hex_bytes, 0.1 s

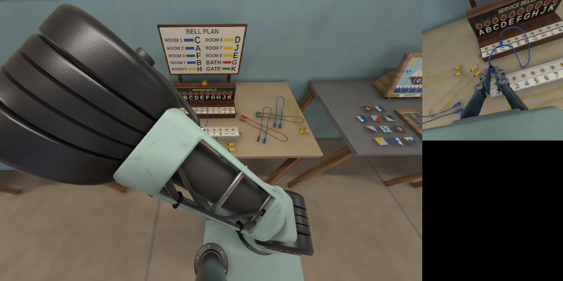R -191 529 496, 3 76 65, 100 0 -4, 13. Base. Camera 688, 0 84 55, 100 0 0

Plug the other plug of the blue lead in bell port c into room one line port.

74880085C81B85C7E4FFF800800800
